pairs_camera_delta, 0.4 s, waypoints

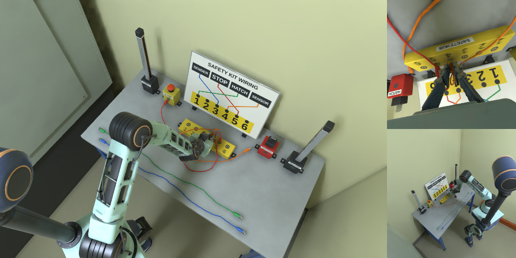R 80 40 1328, 35 -18 92, -85 -48 23, 13. Base. Camera 2088, 1 -46 -89

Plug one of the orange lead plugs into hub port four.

position x=+0 y=-1 z=-2 grip=+29 | base forward=+0 left=+0 turn_left=+0.0
